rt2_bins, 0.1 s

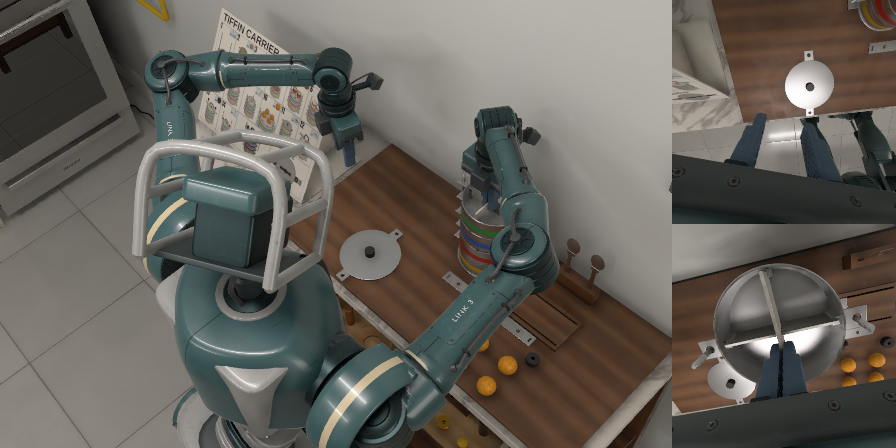R 556 -3 205, 1 0 -100, 1 -100 0, 2. L 417 251 274, 0 -1 -100, -35 -94 1, 40. Base. Camera -217 -587 1378, 36 51 -78, 74 -67 -10

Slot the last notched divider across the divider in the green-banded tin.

0 127 128 128 128 128 128 255 128 128 128 128 128 128 163 128 128 128
